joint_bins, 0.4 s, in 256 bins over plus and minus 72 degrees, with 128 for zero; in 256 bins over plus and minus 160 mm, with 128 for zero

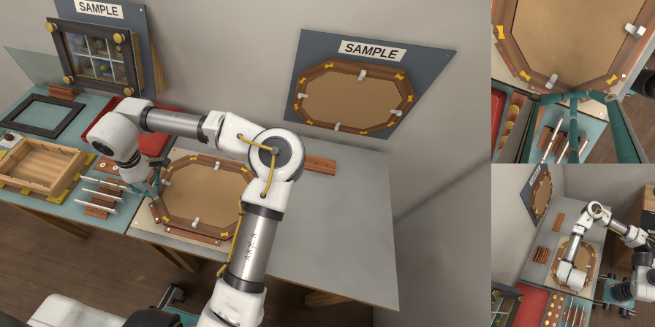R joints 128 9 -98 99 -67 83 93, 436 120 890, 0 0 -100, -99 12 0, 0, tips 0 -4 199, 5 4 199, -5 4 199. Torso joints 174. Base. Camera 186 -238 1583, 53 13 -84, 25 -97 1

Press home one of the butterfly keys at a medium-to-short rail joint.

129 128 129 127 129 130 127 19 128 135 125 119 122 124 137 123 124 128 128 128 128
